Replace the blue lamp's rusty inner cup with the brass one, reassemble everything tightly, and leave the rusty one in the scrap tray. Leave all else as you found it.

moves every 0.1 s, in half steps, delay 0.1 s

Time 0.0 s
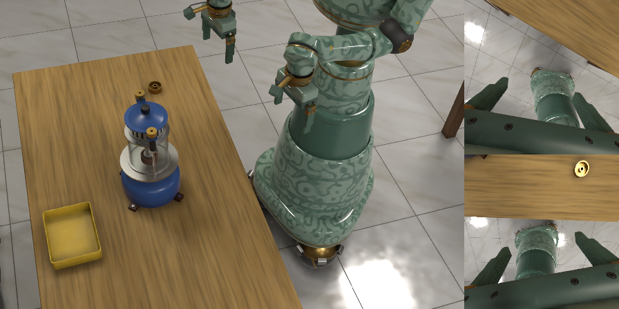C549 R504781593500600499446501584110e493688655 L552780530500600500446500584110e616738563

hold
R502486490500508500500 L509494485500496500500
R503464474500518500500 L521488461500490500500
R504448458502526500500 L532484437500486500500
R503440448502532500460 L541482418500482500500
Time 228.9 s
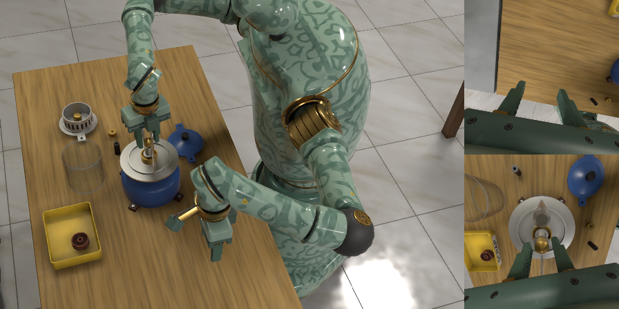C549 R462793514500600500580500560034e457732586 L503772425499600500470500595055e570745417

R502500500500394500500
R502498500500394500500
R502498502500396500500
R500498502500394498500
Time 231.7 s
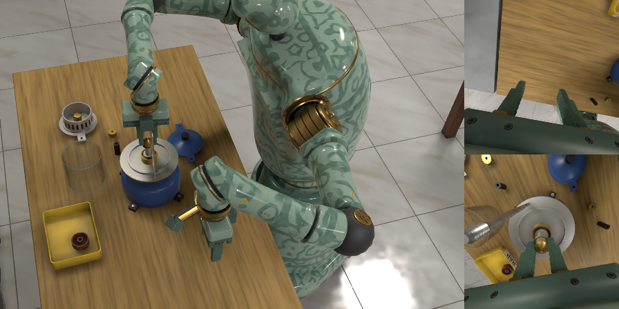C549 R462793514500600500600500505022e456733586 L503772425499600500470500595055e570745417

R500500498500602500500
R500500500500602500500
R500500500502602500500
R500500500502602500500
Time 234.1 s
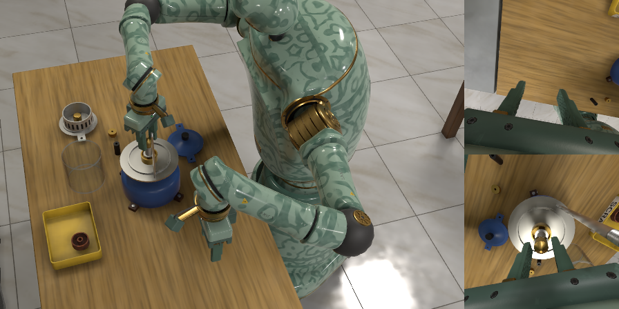C549 R462793514500600500458500409034e454742586 L503772425499600500470500595055e570746417

R502498500498404500500
R502500500498404500500
R500498500500404500500
R500498500500402500500
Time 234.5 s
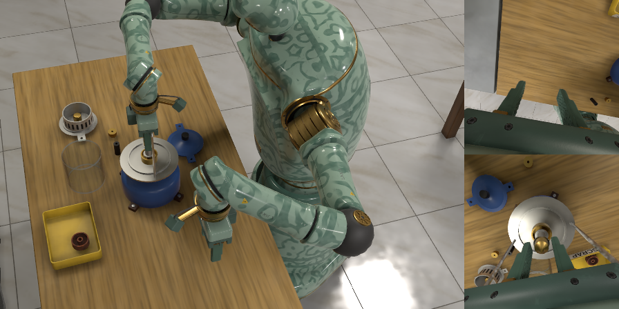C549 R462793514500600500530500405034e455739586 L503772425499600500470500595055e570746417

R502498500500404500500
R502498502500404500500
R502498500500404498500
R500500500500404498500
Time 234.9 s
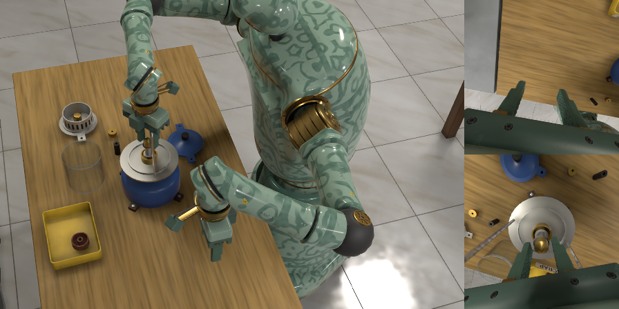C549 R462793514500600500587500451034e456735586 L503772425499600500470500595055e570746417

R500498502498404500500
R500498502498410500500
R500498502500446500500
hold
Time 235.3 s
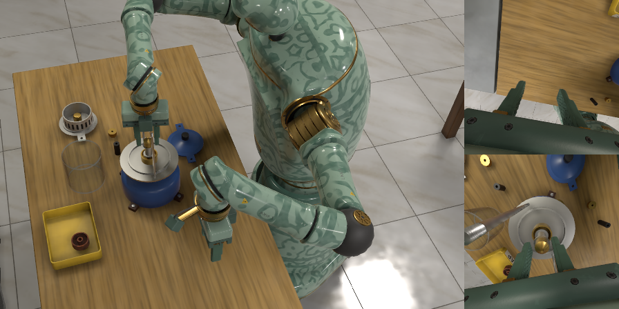C549 R462793514500600500599500516034e456733586 L503772425499600500470500595055e570746417

R502500500500498500500
R502500500500500500466
hold
hold
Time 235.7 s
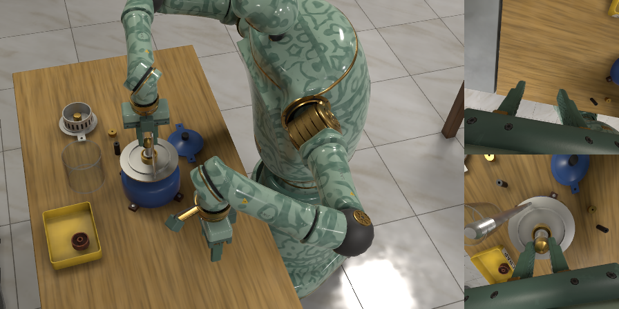C549 R462793514500600500598500520022e457733586 L503772425499600500470500595055e570746417

hold
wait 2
R500498500500518500500
R500498500500536500500
R500498500500542500500
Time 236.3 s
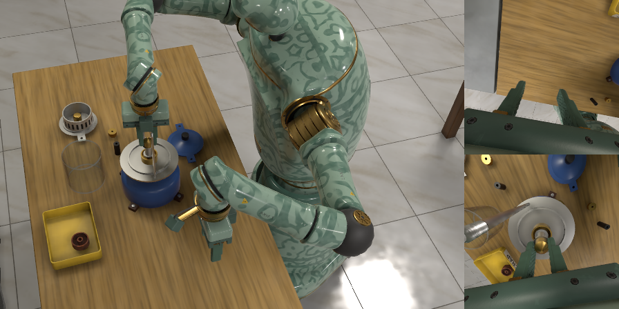C549 R462793514500600500599500510022e457733586 L503772425499600500470500595055e570746417

R500498500500542500500
R500498500500542500500e498508502
R500498500500540500500
R500498500500540500500
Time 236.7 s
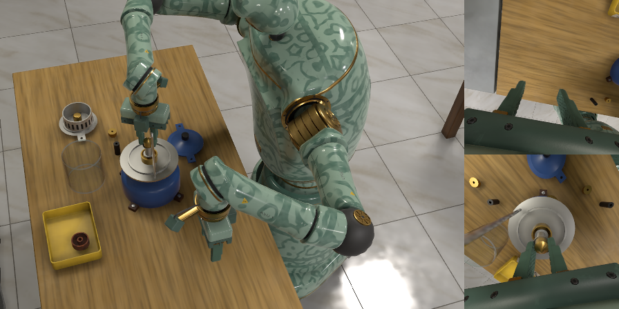C549 R462793514500600500598500478022e456734586 L503772425499600500470500595055e570745417

R500498500500540500500
R500498500500542502500
R500498500500542502500
R500498500500540500500
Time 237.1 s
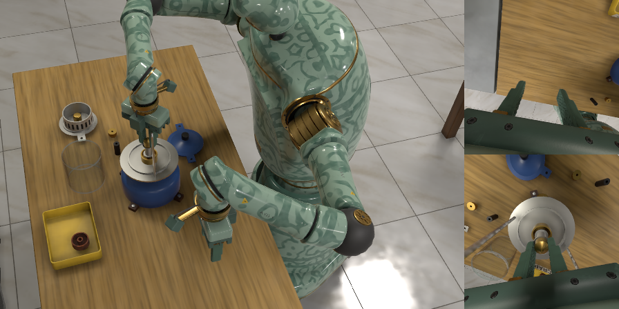C549 R462793514501600500586499449022e456735586 L503772425499600500470500595055e570745417

R500498500500540502500
R500498500500540502500
R500498500500540502500
R500498500502540502500
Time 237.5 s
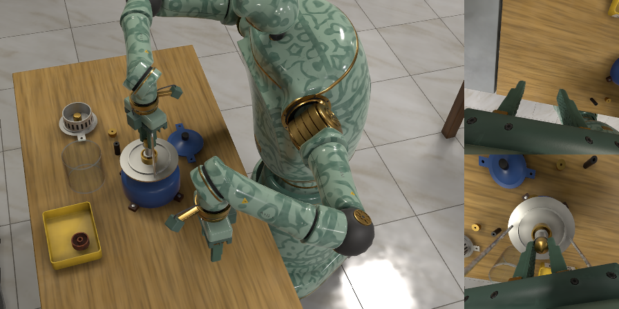C549 R462793514501600500566499425022e455736586 L503772425499600500470500595055e570745417

R500498500502540502500
R500498500502542502500
R500498500502542502500e498510498
R500498500502540502500
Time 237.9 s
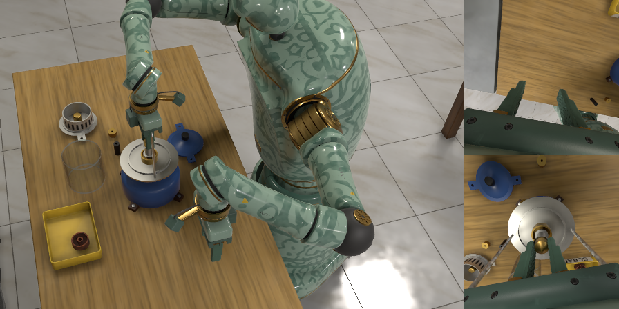C549 R462793514501600499539499408022e455737587 L503772425499600500470500595055e570745417

R500498500502540500500
R502498500500494500500
hold
hold
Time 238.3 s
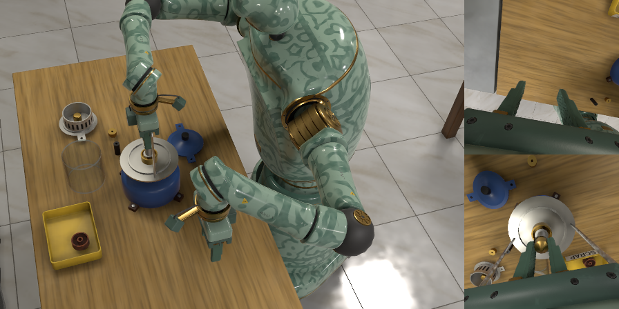C549 R462793514500600500530500404021e455739586 L503772425499600500470500595055e570745417

hold
hold
R502498500500508500500
R502498500500520500500
R502498500500528500500
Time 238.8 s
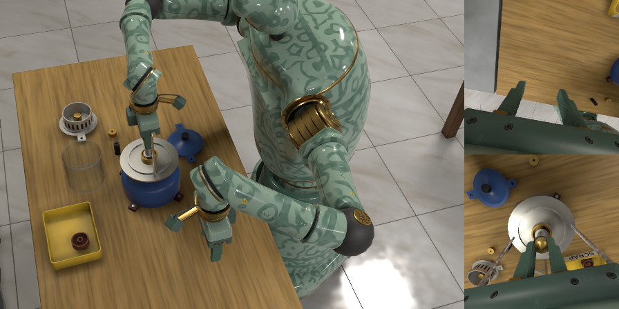C549 R462793514500600500529500404021e455738586 L503772425499600500470500595055e570745417

R502498500500528500500
R502498500500528500500
R502498500500526500513
R502498500500518500500
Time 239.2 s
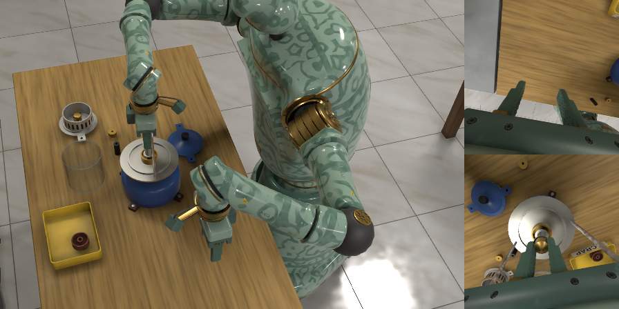C549 R462793514500600500510500400021e455739586 L503772425499600500470500595055e570745417

hold
hold
hold
hold
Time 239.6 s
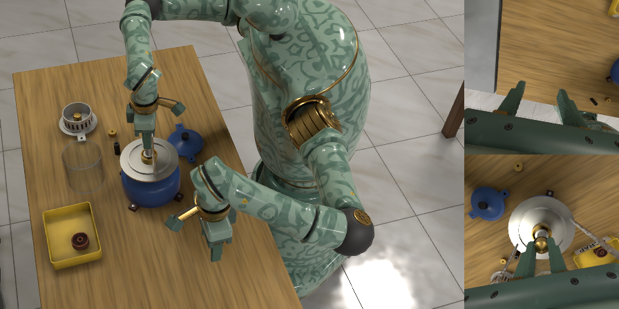C549 R462793514500600500503500400021e455739586 L503772425499600500470500595055e570745417

hold
hold
R500476500
R500454502500498500500
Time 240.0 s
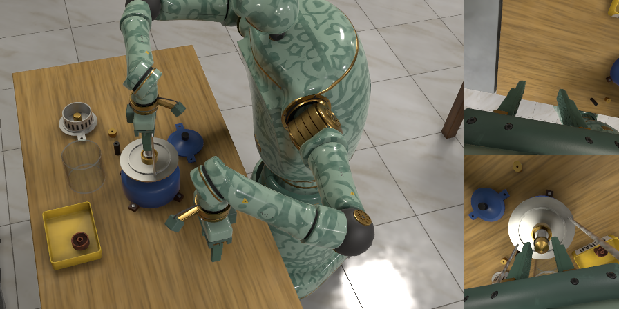C549 R462793514500600500502500400034e455739586 L503772425499600500470500595055e570745417

R493458503500486502500
R483478505500474500500
R476490508500468500500
R474494508500464500500
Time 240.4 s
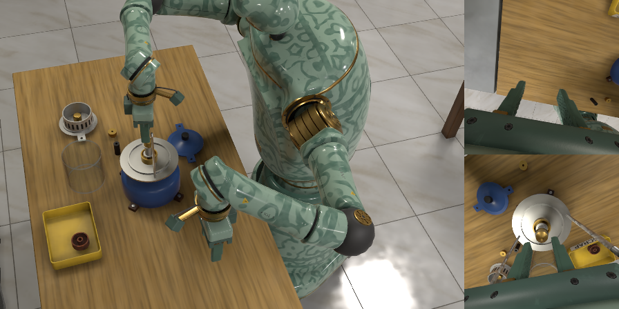C549 R460786514500600500512500401034e456734587 L503772425499600500470500595055e570745417

R474496508500462500500
R474498508498464500500
R474498508498464500500
R474500508500464500500
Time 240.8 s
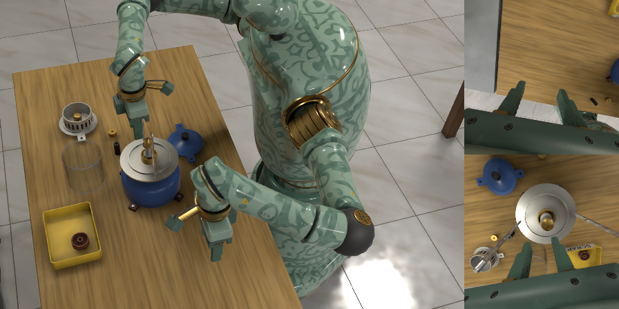C549 R454785516500600499539499408034e456733589 L503772425499600500470500595055e570745417

R474502508500464500500
R474502508500464500491
R476502508500466500500
R476502508500464500500
